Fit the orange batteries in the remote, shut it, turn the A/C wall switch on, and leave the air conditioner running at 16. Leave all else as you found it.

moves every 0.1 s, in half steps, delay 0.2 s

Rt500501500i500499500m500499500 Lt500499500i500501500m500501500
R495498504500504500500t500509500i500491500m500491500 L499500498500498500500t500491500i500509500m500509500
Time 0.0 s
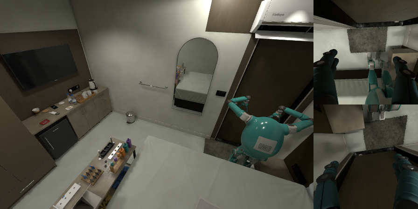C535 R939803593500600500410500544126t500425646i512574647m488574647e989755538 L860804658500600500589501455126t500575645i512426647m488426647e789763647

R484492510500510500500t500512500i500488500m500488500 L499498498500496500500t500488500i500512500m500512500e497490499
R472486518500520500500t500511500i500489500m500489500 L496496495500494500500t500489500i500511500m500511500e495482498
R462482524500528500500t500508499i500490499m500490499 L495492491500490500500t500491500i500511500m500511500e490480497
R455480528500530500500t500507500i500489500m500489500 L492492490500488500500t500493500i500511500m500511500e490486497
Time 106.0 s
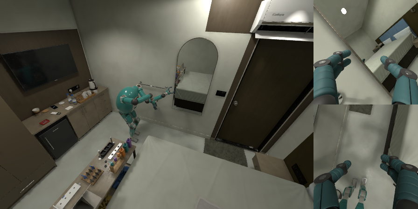C535 R504797658541591496490501401069t500456645i512543646m488543646e429739604 L578768762575474561559568456070t500544645i512458647m488456647e463804712

B492500500
B496500499
B496497492
B491493481
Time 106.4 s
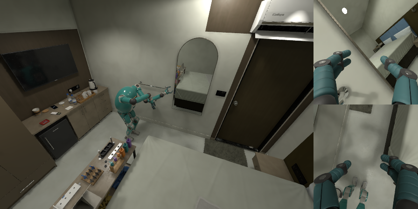C535 R500797659541591496490501401069t500456645i512543646m488543646e425739606 L574768763575474561559568456070t500544645i512458647m488456647e459804713

B484489469
B478486458
B472483449
B468480441
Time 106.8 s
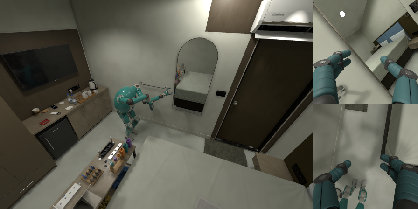C535 R487797647540591493481501402069t500456645i512543646m488543646e408739600 L570768744580474554555568451070t500544645i512458647m488456647e451804704

B465478433
B462477428
B460476425
B460475424
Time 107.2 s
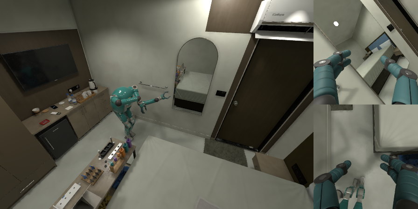C535 R452798624538591485462501408069t500456645i512543646m488543646e365739594 L553768702589474537544568442070t500544645i512458647m488456647e428804687

B460476425
B461477428
B464478432
B468480438
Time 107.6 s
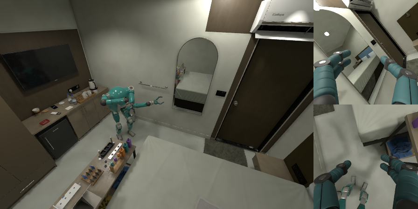C535 R406797607534591477442501419069t500456645i512543646m488543646e315739598 L523768660595474515529568433070t500544645i512458647m488456647e398804674

B472482446
B477485455
B482488465
B488492476
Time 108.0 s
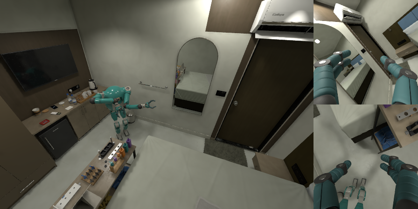C535 R371797602530591471429501430069t500456645i512543646m488543646e280739608 L495768634597474499517568429070t500544645i512458647m488456647e375804669

B494496488
B499498495
B501497494
B501494487
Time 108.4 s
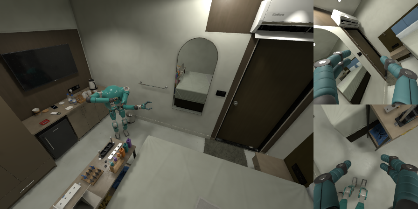C535 R362797601528591470425501434069t500456645i512543646m488543646e271739612 L487768627596474494514568428070t500544645i512458647m488456647e368804668

B501490478
B501486471
B501483464
B501481458
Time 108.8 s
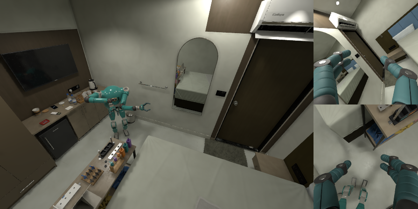C535 R351797596526591468421500438069t500456645i512543646m488543646e260739612 L477768615596474488509568427070t500544645i512458647m488456647e361804662

B501478452
B502475446
B502473441
B502471436
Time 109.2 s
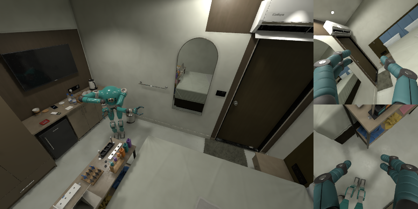C535 R322797588521591464413501450069t500456645i512543646m488543646e235739617 L450768588593474474499568427070t500544645i512458647m488456647e342804652

B501469432
B501467428
B501466425
B502465422
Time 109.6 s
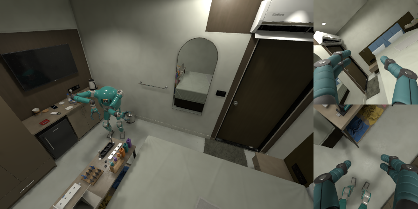C535 R280797583513591461405501470069t500456645i512543646m488543646e201739630 L405768556586474455484568429070t500544645i512458647m488456647e313804641

B502464420
B502463418
B501462418
B501462418
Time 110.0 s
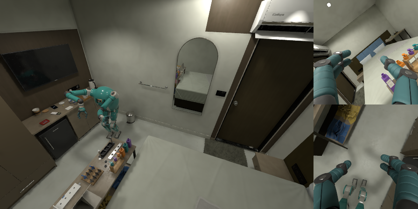C535 R224797590502591459400501497069t500456645i512543646m488543646e166739653 L337768529570474433465568436070t500544645i512458647m488456647e277804637

B501463419
B502464420
B502464421
B501465423
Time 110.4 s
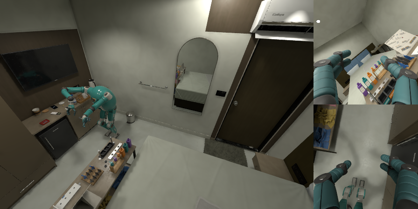C535 R183797606493591459402501519069t500456645i512543646m488543646e136739686 L280768523554474420451568445070t500544645i512458647m488456647e240804642

B501467427
B502469431
B502470435
B502472439
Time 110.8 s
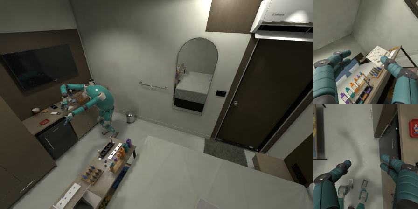C535 R145797633484591462409501541069t500456645i512543646m488543646e118739720 L220768530534474410440568458070t500544645i512458647m488456647e209804654

B502475444
B501478450
B501480457
B501483463
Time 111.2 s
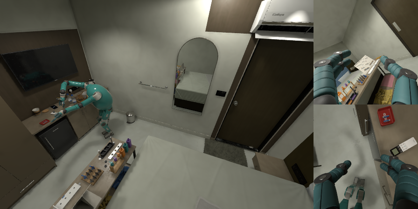C535 R118797661477591466418501558069t500456645i512543646m488543646e109739750 L173768546516474405433568470070t500544645i512458647m488456647e187804668

B501486469
B501489475
B501492483
B501496490
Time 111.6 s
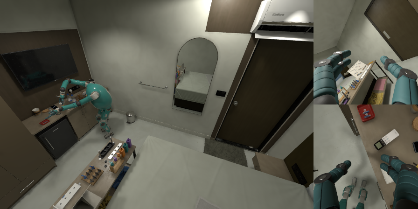C535 R109797675474591468423501564069t500456645i512543646m488543646e106739767 L153768555508474404431568476070t500544645i512458647m488456647e176804678

hold
hold
hold
hold
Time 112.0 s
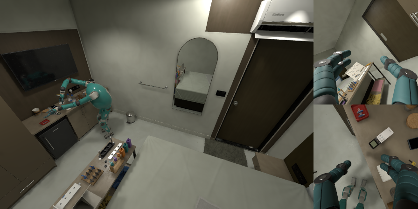C535 R107797678473591469425501566069t500456645i512543646m488543646e106739769 L149768557506474404431568477070t500544645i512458647m488456647e174804680

hold
hold
hold
R494510496 L502492499504500501500
R483520489 L501482497506500500500
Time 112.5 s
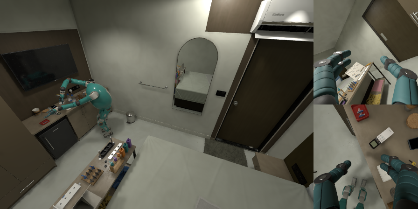C535 R107797678473591469425501566069t500456645i512543646m488543646e106739769 L149768557506474404431568477070t500544645i512458647m488456647e174804680

R471536483 L501468497513500500500
R462550475 L502458495519500500500
R455558469 L503446497522500501500
R450566466501498502500 L503442497524500502500
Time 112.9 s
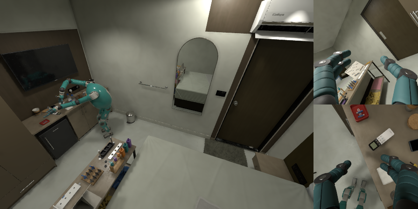C535 R102803675474591469425501566069t500456645i512543646m488543646e105744766 L150763556506481402430570482070t500544645i512458647m488456647e169791683

R448568465e501540466 L502440495526500502500
R448566465 L504442494526500502500
R450564465 L504442494526500502500
R450566466 L504442494526500502500
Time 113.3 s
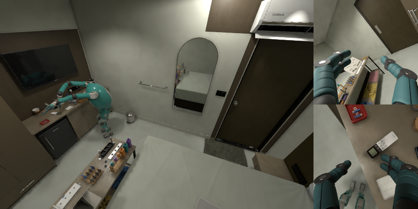C535 R091818667474591469424500565069t500456645i512543646m488543646e105754758 L151752555507500400430571495070t500544645i512458647m488456647e165763685

R459562472499498503500 L504442494526500502500
R469558479 L504442494526500502500
R481550488 L504444494523502500500
R490540495e504520488 L504454494520502502500
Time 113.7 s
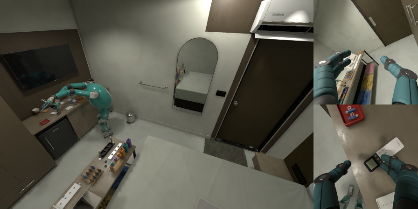C535 R081832660473591469423500564069t500456645i512543646m488543646e107765751 L151740554507520402429569509070t500544645i512458647m488456647e168741682

R497528497 L505466496515500501500
R499516498 L503478497511500500500
hold
L500498500
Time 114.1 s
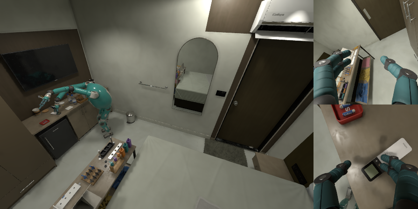C535 R079840659473591468423500564069t500456645i512543646m488543646e108768749 L152731553506533406428567519070t500544645i512458647m488456647e172731677

R500500500
hold
R500502500
R502508499
R502514499
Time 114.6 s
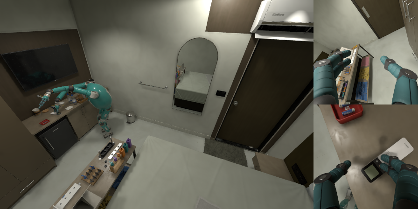C535 R079840659473591468423500564069t500456645i512543646m488543646e108768749 L152730553506534406428567520070t500544645i512458647m488456647e172731677

R502514499
R500512500
R500514500
R500516500
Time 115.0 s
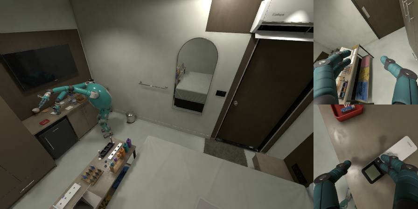C535 R079844659473591468423500564069t500456645i512543646m488543646e108770749 L152730553506534406428567520070t500544645i512458647m488456647e172731677

R500502500
R500488500
R500490500
hold
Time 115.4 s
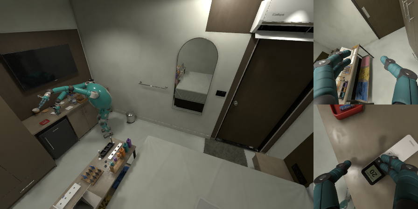C535 R080844659473591468423500564069t500456645i512543646m488543646e108771748 L152730553506534406428567520070t500544645i512458647m488456647e172731677

hold
R501496516
R502494529
R501498521
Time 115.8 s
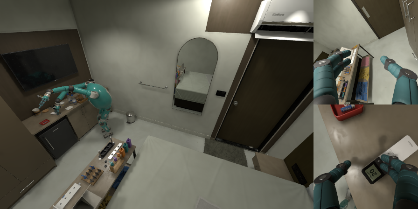C535 R080843661473591468423499564070t500456645i512543646m488543646e107770750 L152730553506534406428567520070t500544645i512458647m488456647e172731677

R503506508
R500514500
R500516500
R500504500
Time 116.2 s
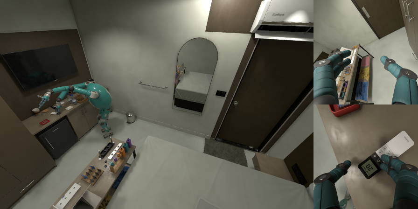C535 R080844663473591468423500564070t500456645i512543646m488543646e106770753 L152730553506534406428567520070t500544645i512458647m488456647e172731677

R500492500
R500500500e502494499
R500510500e501498497
R500502500
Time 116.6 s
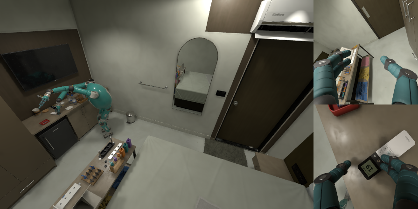C535 R080844663473591468423500564070t500456645i512543646m488543646e106770753 L152730553506534406428567520070t500544645i512458647m488456647e172731677

R502492499
R500498500
R500508500
R500502500
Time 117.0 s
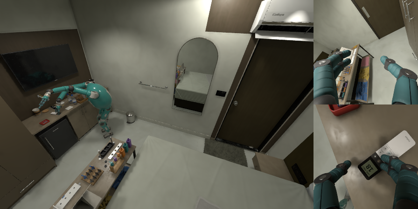C535 R080844663473591468423500564070t500456645i512543646m488543646e106769752 L152730553506534406428567520070t500544645i512458647m488456647e172731677

R500490500
R500500500
R500510500
R500502500
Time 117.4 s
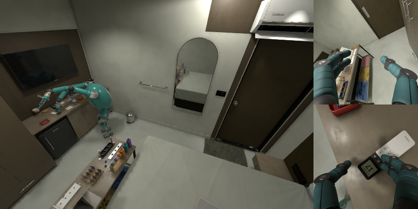C535 R080844663473591468423500564070t500456645i512543646m488543646e106769753 L152730553506534406428567520070t500544645i512458647m488456647e172731677

R500490500
R500490500
hold
hold
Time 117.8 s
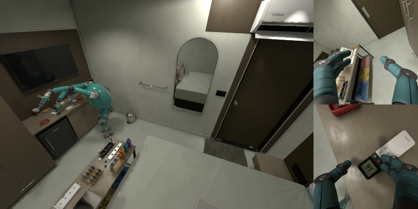C535 R080843663473591468423500564070t500456645i512543646m488543646e106769753 L152730553506534406428567520070t500544645i512458647m488456647e172731677

hold
R499486498
R500470500
R503448501
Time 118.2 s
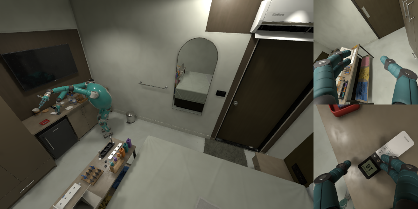C535 R080842663473591468423500564070t500456645i512543646m488543646e106768753 L152730553506534406428567520070t500544645i512458647m488456647e172731677

R506432504e498458511
R513418508e498446518
R522416514e497444522
R527422518
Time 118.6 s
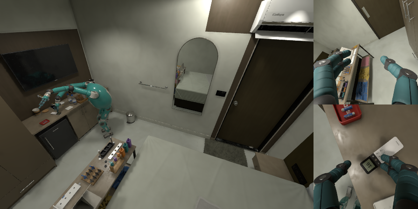C535 R082825664473591468423500564070t500456645i512543646m488543646e106759756 L152730553506534406428567520070t500544645i512458647m488456647e172730677

R530430519
R524448515
R516468509
R506486504
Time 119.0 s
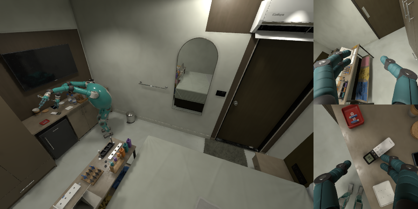C535 R087812668473591468423499564070t500456645i512543646m488543646e105750761 L152730553506534406428567520070t500544645i512458647m488456647e172731677

R500496500
hold
hold
hold
hold
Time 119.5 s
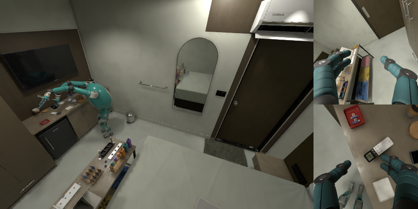C535 R088811668473591468423500564070t500456645i512543646m488543646e105750762 L152730553506534406428567520070t500544645i512458647m488456647e172731677

hold
hold
hold
hold
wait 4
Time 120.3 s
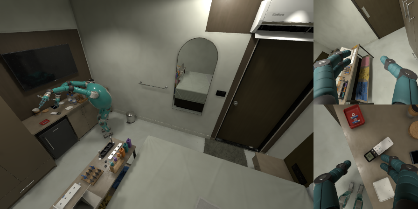C535 R088811668473591468423500564070t500456645i512543646m488543646e105750762 L152730553506534406428567520070t500544645i512458647m488456647e172731677

hold
hold
hold
hold
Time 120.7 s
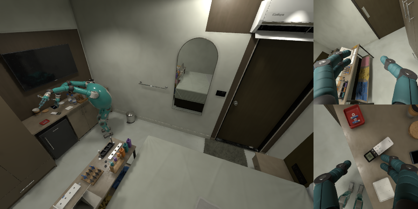C535 R088811668473591468423500564070t500456645i512543646m488543646e105750762 L152730553506534406428567520070t500544645i512458647m488456647e172731677

done
